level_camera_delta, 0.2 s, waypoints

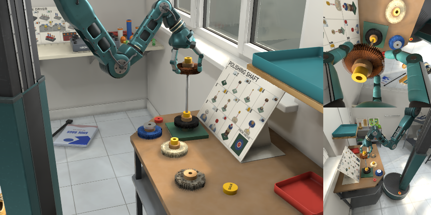R 80 454 1403, 4 100 6, -99 3 12, 88, tips 0 -66 152, 25 14 149, -53 31 152. Base. Camera 749, 0 40 91, 100 0 0

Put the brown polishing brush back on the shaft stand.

R500507501500500500485t500521500i500500500m528487497 B500500500
